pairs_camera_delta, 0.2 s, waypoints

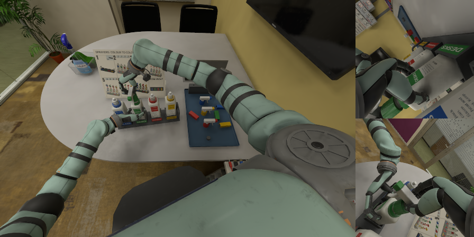R -218 -125 556, -3 53 85, -99 9 -9, 14, tips 13 27 104, 20 54 105, 6 53 105. L -221 -52 648, 12 -68 73, -99 -13 4, 50, tips 13 -8 105, 17 -71 105, 3 -71 105. Base. Head -24 53. Camera 650, 3 -54 -84

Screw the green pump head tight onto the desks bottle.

R: position x=+0 y=+2 z=+3 rotation rx=+0.1 ry=+0.0 rz=-0.1 grip=-14 thumb thumb_x=+1 thumb_y=+9 thumb_z=-3 index index_x=-1 index_y=-4 index_z=-1 middle middle_x=+0 middle_y=-4 middle_z=-1 | L: position x=+0 y=+1 z=+1 rotation rx=-0.2 ry=+0.0 rz=+0.1 grip=-15 thumb thumb_x=+4 thumb_y=-37 thumb_z=-11 index index_x=+0 index_y=+24 index_z=-5 middle middle_x=+1 middle_y=+13 middle_z=-3 | base forward=+0 left=+0 turn_left=+0.0
